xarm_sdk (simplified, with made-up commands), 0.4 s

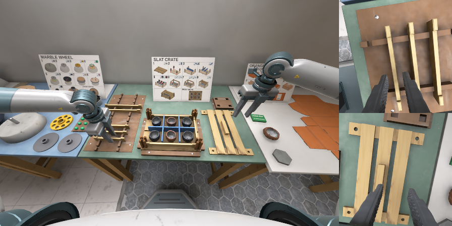R 511 -370 139, 0 0 -100, -3 -100 0, 50. L 433 308 40, -1 0 -100, 100 -3 -1, 30. Base. Head 0 49. Camera 133 0 582, 66 0 -75, 0 -100 0
right.set_servo_cartesian([510.9, -370.3, 138.9, 179.9, 0.0, -1.7])
right.set_gripper_position(329)
left.set_servo_cartesian([432.8, 308.4, 40.3, -179.6, 0.2, 88.3])
left.set_gripper_position(198)
base.move(0.0, 0.0, 0.0)
head.move(0.0, 48.7)

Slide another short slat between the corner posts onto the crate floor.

right.set_servo_cartesian([510.6, -370.3, 138.9, 179.9, -0.1, -1.7])
left.set_servo_cartesian([432.7, 307.3, 21.6, -179.9, 0.3, 88.3])
